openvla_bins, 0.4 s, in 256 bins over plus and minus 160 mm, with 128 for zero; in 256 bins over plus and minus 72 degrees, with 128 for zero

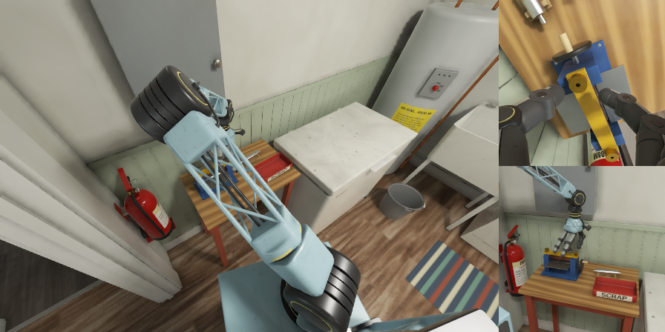R -121 -59 1033, -1 67 74, 15 73 -66, 42, tips 0 -34 176, 30 125 157, 0 31 178, -30 125 157. Camera 917, 0 -67 -75

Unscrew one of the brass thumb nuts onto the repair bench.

128 138 143 128 128 128 71 128 128 128 128 128 128 128 128 128 128 128 128
